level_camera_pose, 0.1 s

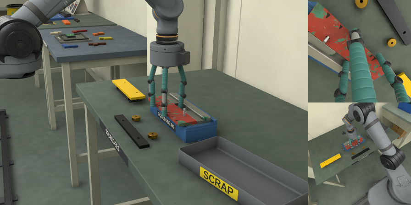R 38 405 1062, 0 100 0, -92 0 -38, 86. Base. Camera 467, 0 35 94, 100 0 0
R509601515500600500408500462086 B500500500

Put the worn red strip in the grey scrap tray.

R509601515500600500408500462069
